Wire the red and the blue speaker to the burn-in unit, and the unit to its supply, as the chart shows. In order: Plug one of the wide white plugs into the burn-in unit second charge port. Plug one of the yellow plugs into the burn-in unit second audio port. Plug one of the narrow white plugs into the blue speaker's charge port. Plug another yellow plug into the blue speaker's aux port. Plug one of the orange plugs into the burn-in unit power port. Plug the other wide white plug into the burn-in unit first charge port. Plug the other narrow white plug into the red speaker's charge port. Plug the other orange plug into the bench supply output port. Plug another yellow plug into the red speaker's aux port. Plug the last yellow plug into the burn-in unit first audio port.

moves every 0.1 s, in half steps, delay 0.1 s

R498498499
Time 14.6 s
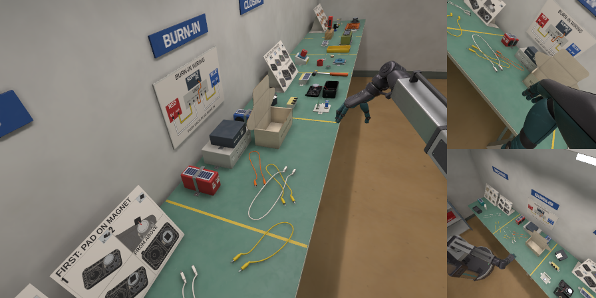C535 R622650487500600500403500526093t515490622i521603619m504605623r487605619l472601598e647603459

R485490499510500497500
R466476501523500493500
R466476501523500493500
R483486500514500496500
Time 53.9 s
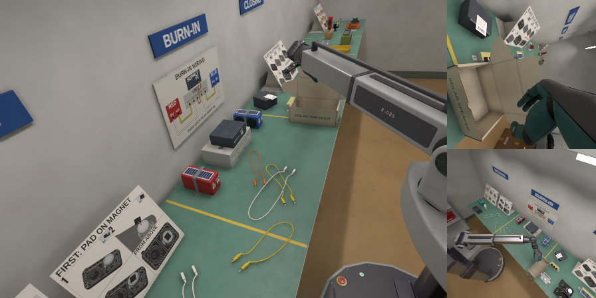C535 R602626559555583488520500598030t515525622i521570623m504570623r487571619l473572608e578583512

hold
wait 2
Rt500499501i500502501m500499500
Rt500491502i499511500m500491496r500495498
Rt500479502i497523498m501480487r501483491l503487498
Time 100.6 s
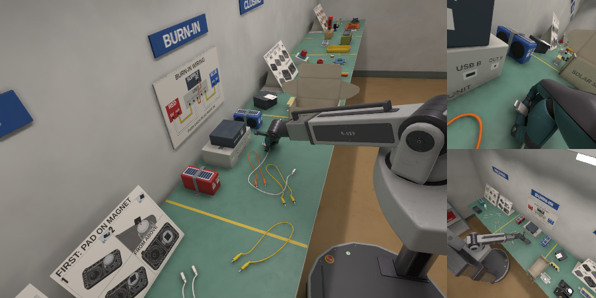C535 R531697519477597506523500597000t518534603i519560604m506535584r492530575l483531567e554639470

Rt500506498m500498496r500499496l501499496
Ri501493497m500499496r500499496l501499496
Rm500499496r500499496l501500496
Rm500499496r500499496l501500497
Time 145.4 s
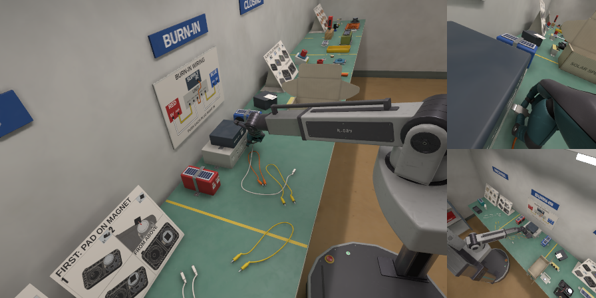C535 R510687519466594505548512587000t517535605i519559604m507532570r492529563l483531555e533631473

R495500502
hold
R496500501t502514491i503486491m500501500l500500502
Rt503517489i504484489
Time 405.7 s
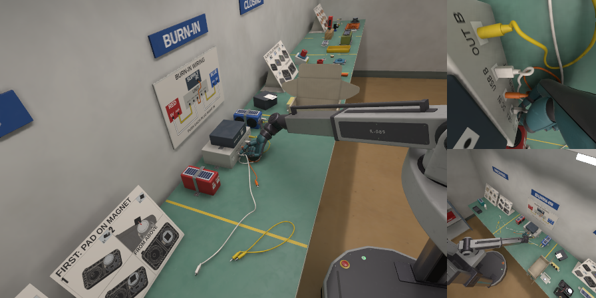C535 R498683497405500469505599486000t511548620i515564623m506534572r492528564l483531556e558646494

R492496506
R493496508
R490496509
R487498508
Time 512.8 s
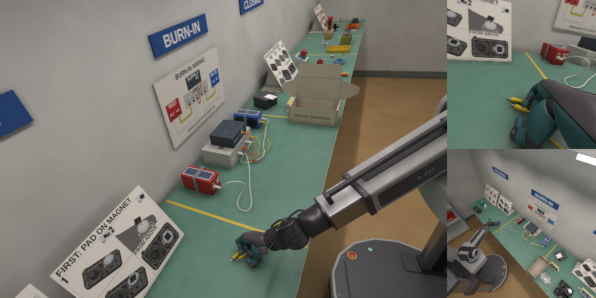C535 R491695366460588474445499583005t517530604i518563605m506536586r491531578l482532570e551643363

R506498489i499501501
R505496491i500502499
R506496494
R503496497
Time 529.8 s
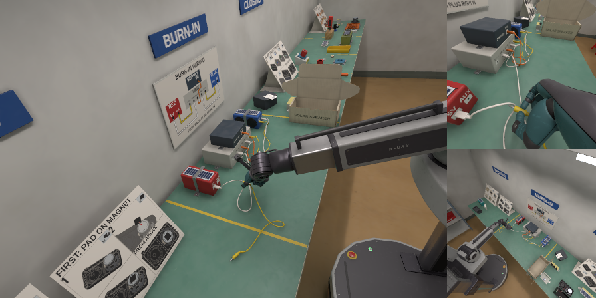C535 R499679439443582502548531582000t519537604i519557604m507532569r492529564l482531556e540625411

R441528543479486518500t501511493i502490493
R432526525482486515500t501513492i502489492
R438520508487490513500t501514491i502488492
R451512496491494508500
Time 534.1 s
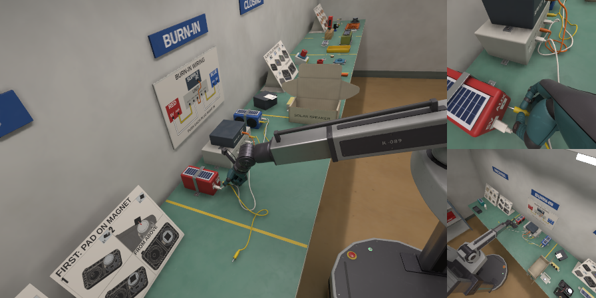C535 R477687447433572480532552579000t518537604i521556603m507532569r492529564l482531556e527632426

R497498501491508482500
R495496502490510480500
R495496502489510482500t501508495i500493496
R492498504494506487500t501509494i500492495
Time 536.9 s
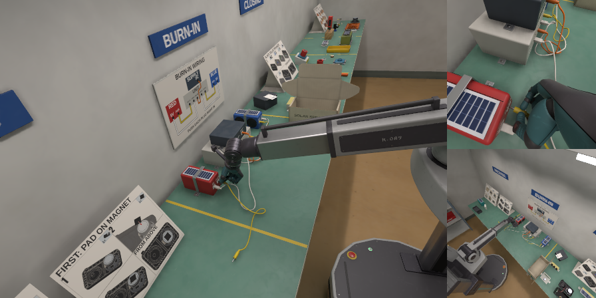C535 R474686448443579479545552573000t518537605i520556603m507532569r492529564l482531556e516627429

R492500504
R492500504t501509494i501492495m500500501
R492500504t502510494i501491495
Rt503512493i502490494
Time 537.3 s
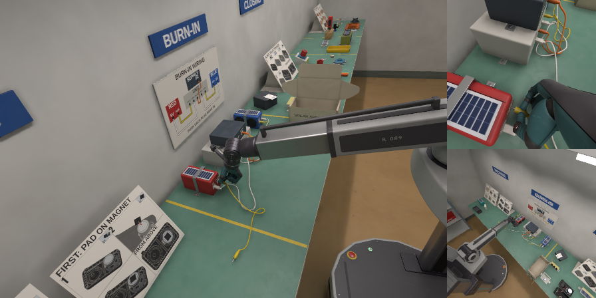C535 R473685449443579479545552573000t517537604i519556603m507532570r492529564l482531556e515627429

Rt503513491i503488492
Rt503515490i503487491
R497502503
R499502504
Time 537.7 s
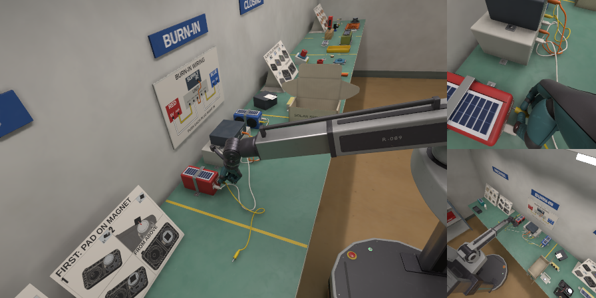C535 R473685449443579479545552573000t517538604i519556603m507532570r492529564l482531556e515627429

R501502504
R501502504
R501502504
R498502506
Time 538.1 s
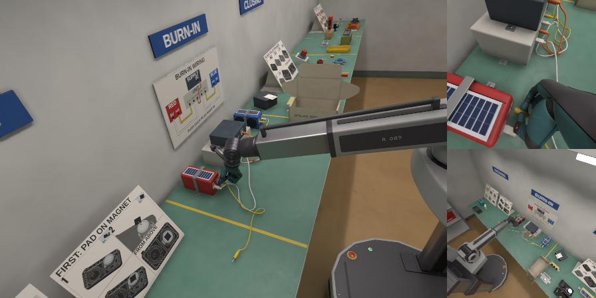C535 R473686449443579479545552573000t516538604i519556603m507532570r492529564l482531556e515627429

R494502506
hold
hold
hold
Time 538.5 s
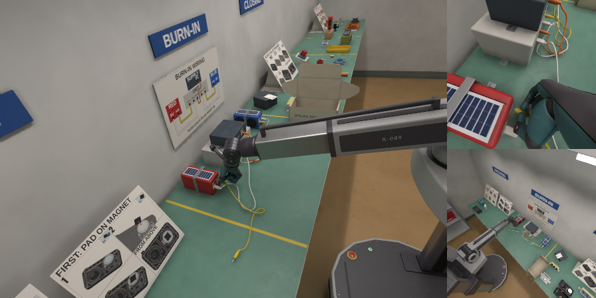C535 R473686449443579479545552573000t516538604i519556603m507532570r492529564l482531556e514627430

hold
R496500505498502499500
R494500504
hold
hold
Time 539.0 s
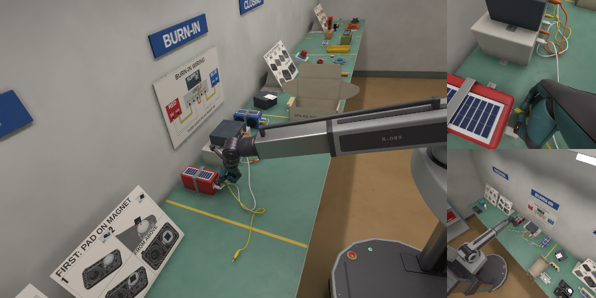C535 R473686449443579479546552572000t516538604i519556603m507532570r492529564l482531556e514627430

R499502502
hold
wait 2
R499500502
hold
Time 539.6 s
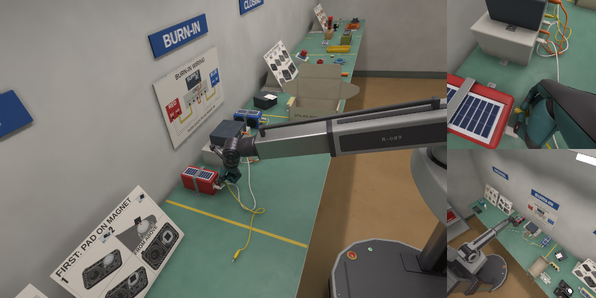C535 R473686449443579479546552572000t516538604i519556603m507532570r492529564l482531556e514627430

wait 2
Rt503511494i502490494r500500499
Rt501503498i501497498
Rt500499500i500501500r499500500
Rr499500500
Rt500498500i499501500r499500500
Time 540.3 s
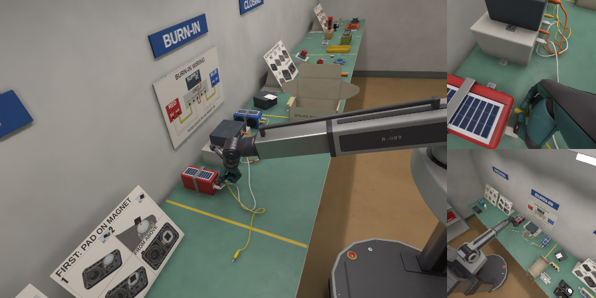C535 R473686450443579479546552572000t516537604i520557603m507532570r492529564l482531556e514627430

Ri500501500r500500499
Rt500496500i499504501
Rt500496501i499507502m500500503r500500503l500501504
Rt501498500i499505501m500502507r500499506l500500505
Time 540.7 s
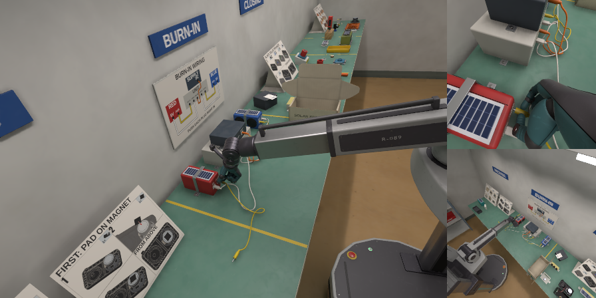C535 R473686450443579479546552572000t516534604i519559604m507532570r492529564l482531556e514627430

Rm500500509r500501509l500501510
Rt501500499m499502510l500500505
R497504501m499503506l501500506
R496506501m500503505r500501503l500500504
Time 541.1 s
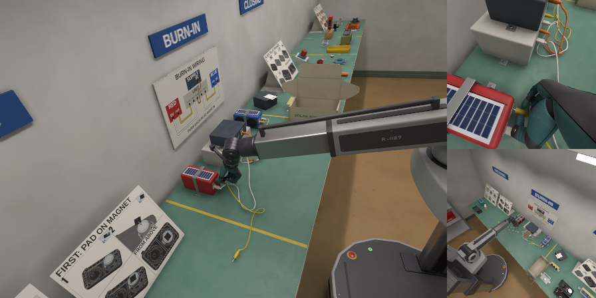C535 R473686450443579479546552572001t517533604i518563605m506534582r492530574l482531565e514627430

R496508499m500501503r500501503l500501502
R498506499m500501503l500501502
R500504500m500501502r499501502l500501502
Rm500501502l500501503
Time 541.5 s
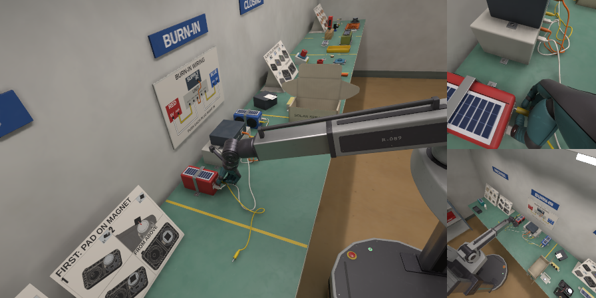C535 R472687449443579479546552572002t517532604i518563605m506536585r492531577l482531568e513628430

Rt500504500i500496499
Rt500505500i501495499
hold
Rt500502500i501496499
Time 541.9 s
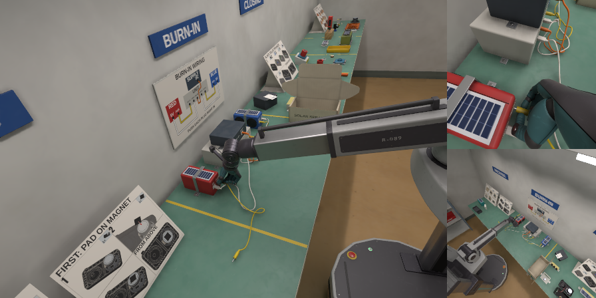C535 R472687449443579479546552572000t517536604i519560604m506536586r491531578l482532570e514628430

Rt501502498i501496498r500500499
Rt502509494i502490494m500498496r501499496l501500497
Rt502516489i503484488l502499496
Rt502517489i503484488m500498496r500499496
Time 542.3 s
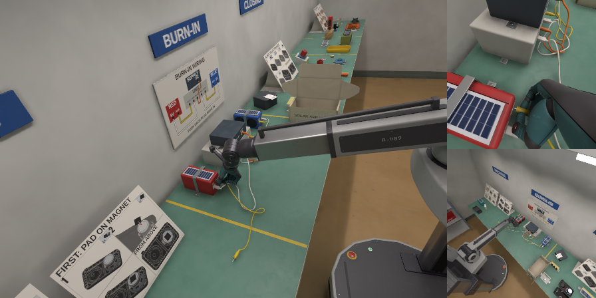C535 R472687449443579479546552572000t518537603i520557603m506535583r492531576l482532567e514628430

Rt502519489i503483488m500498496r500499496l502499496
Rt502519488m500499496r500499496l501499496
Rm500499496r500499496l501499496
Rm500499496r500499496l501499496
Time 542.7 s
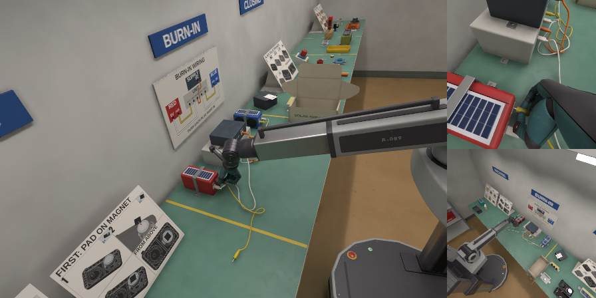C535 R472687449443579479546552572000t517538604i519557603m507533579r492530572l484531563e514628430

Rm500499496r500499496
R497500503498504499500t504521484i505481485m500499496r500499496l500500498
R490500505494508498500t504522483i505480484m500499496r500499496
R485500506492510497500m500499496r500500496l500501499
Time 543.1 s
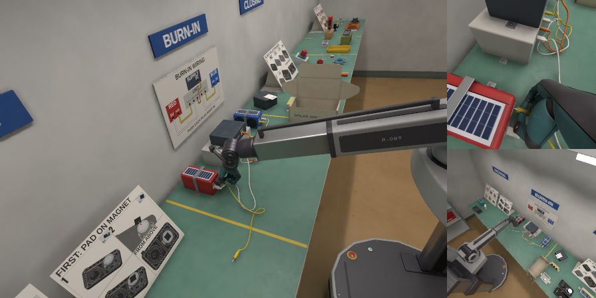C535 R472687449443579479547553571000t516538604i519557603m507532575r492528569l484530559e513628430

R485500507491514497500m500500497r500500496l500501499
R487502506491512497500m500501497l500501499
R488502504r500500497
hold
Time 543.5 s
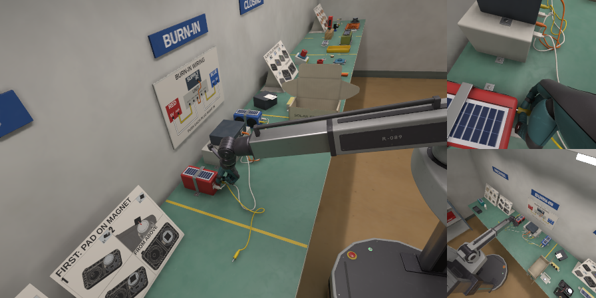C535 R471687450443579479554556563000t514539603i519557603m507533570r492528565l483531557e509627432

hold
R485500506
R483500507
R481500506
R484502505
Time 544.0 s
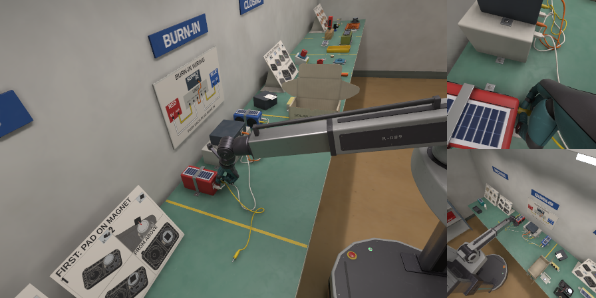C535 R470687450443579479554556563000t514539603i519557603m507533570r492528565l483531557e508627433

hold
R486502504
Rt509521484i505481485r500501498
Rt507520485i505480484
hold
R491502501
R496502501
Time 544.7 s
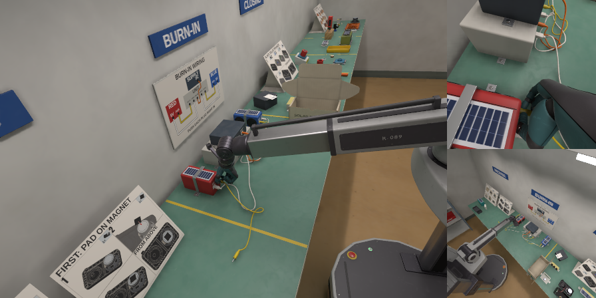C535 R470687451443579479555556563000t513539603i519557603m507533570r492529564l483531557e508627433

R500502500
R504502499
hold
R503502499
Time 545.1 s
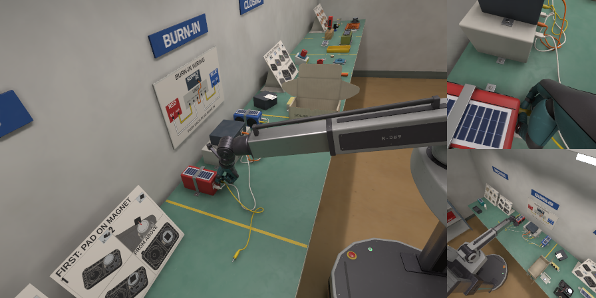C535 R470687450443579479554556563000t514539603i519556603m507533570r492529564l483531557e509627433

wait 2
R500502500t503512493i502489493r500500499
R502500501t499500500i500501500r500500499l500500499
R506494502t500499500r499500500l499500500
R511488504r499500500l500500501
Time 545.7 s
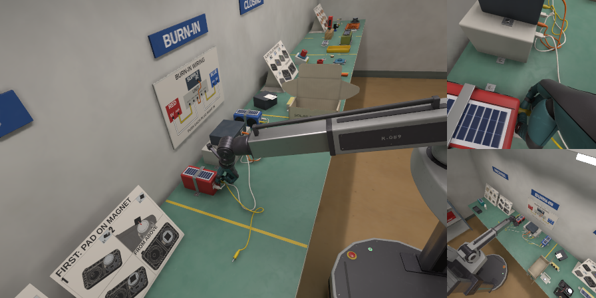C535 R470687450443579479554556563000t514538604i520558603m507533570r492529564l483531556e509626433

R519476506t500499499i500500499r500500501l501500501
R525466508i500501500r501500500l501500500
R532462507t501495501i499505502m500500505r500500503l500500502
R539462505t503494502i499506502m500502509r499501506l500500508
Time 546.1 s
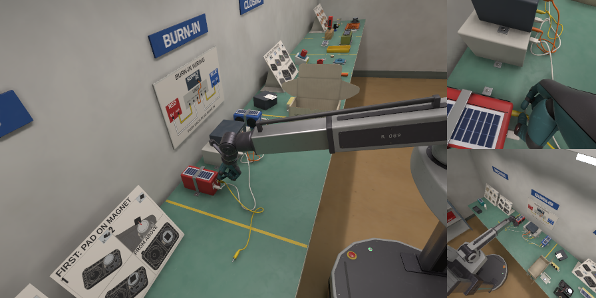C535 R474682451443579479554556563000t514537604i519558603m507533570r492529565l483531557e513623433

R531464502t503495501m500502509l500500506
R518470502t502498499m500501505l500501509
R506484502m500501503r500501503l500501505
Rm500501503r500501503l500502504
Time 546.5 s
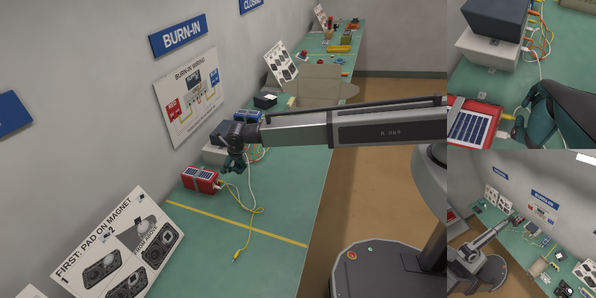C535 R481674452443579479554556563003t517531604i518564605m507534579r492530572l482531565e520615434

Rm500501503r500501503l500501502
R499500502m500501503r500501503l500501502
Rm500501503
Rm499501503r500500502l501500502
Rr500500502l501500503
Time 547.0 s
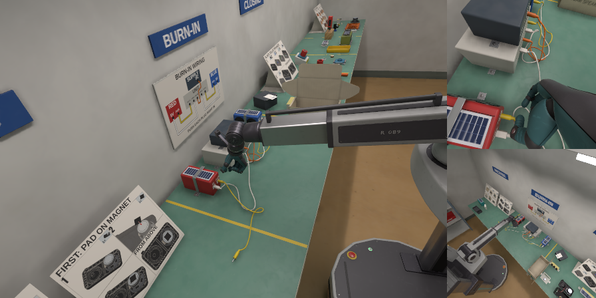C535 R481674452443579479554556563004t517531604i518564605m506536585r492532577l482532569e519615434

R499500502m500501502l500500501
Rm500500502l500500501
hold
Rm500500501
hold
R506494494t500499500i499501500
R515484480502498501500
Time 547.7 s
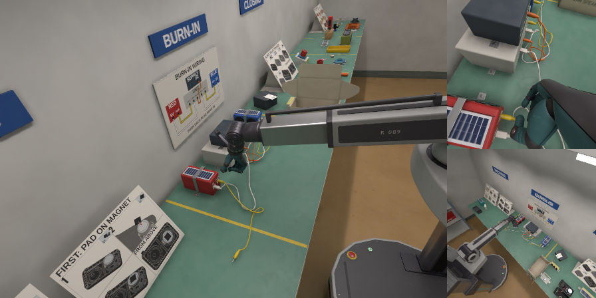C535 R481673452443579479554556563004t517531604i518564605m506536587r492532578l482532570e519615434

R521480458506488502500
R520484437511472506500
R517492421514458507500
R515502414518450510500
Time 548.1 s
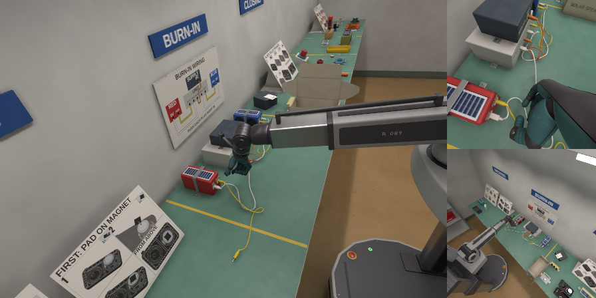C535 R485670439445579474539552576006t517530604i518565605m506536587r492532578l482532570e528613421

R511508413521446512500
R510510417521444512500
R506512422521444512500
R504514425521444512500
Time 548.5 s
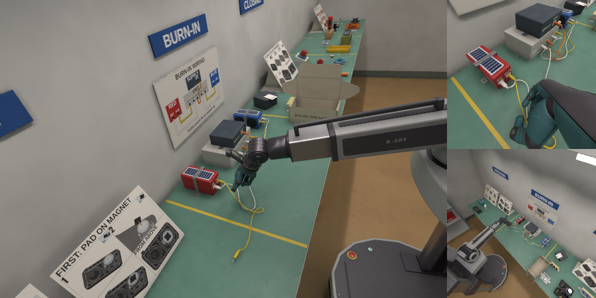C535 R487671422450580466505542591006t517530604i518565605m506536587r492532578l482532570e537616410

R504516427520444511500
R501516429520444511500
R502518427520444511500
R503518425521444512500
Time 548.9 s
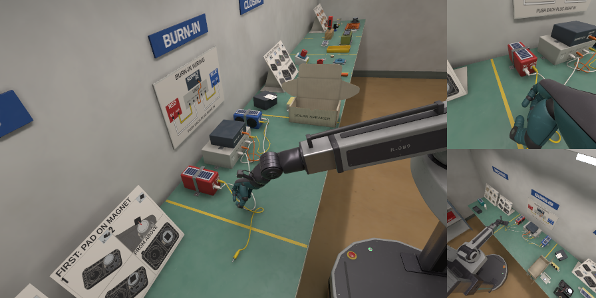C535 R488675405459582460464525590006t517530604i518565605m506536587r492532578l482532570e545621400

R501522422521444512500
R501526418520444511500
R500528420518448510500
R502530427514456509500
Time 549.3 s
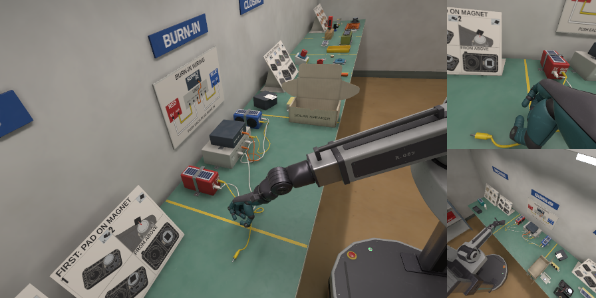C535 R489681385471586459425506566006t517530604i518565605m506536587r492532578l482532570e550629389

R501532441510468508500
R501530460505482504500
R500522481502492501500
R500512494500496500500
